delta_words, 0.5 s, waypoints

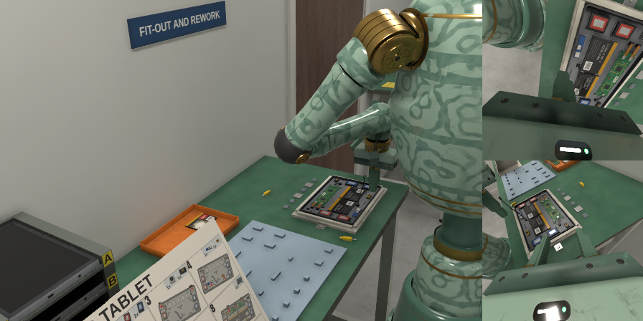R 366 612 1390, -71 51 -49, -57 0 82, 50. L 348 632 1159, -1 100 1, -84 -1 54, 0. Base. Camera 717, -2 41 91, 100 5 0

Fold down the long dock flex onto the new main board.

R away 1 L left 52 down 15 away 35 tipaway 0 B500500500
